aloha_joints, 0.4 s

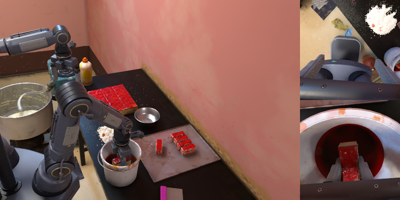R joints 50 -3 14 130 -23 43 24, 251 -382 88, 0 0 -100, -70 -71 0, 32. L joints -52 29 -5 67 -11 99 47, 375 -43 362, 0 0 -100, 0 -100 0, 110. Torso joints 506. Camera -533 -733 1039, 78 24 -57, 34 -94 7
[-0.903, 0.508, -0.092, 1.169, -0.194, 1.724, 0.812, 1.00, 0.873, -0.047, 0.244, 2.261, -0.401, 0.758, 0.421, 0.29, 0.506]

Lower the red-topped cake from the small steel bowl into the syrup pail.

[-0.903, 0.508, -0.092, 1.169, -0.194, 1.724, 0.812, 1.00, 0.875, -0.026, 0.243, 2.274, -0.430, 0.723, 0.446, 0.60, 0.506]
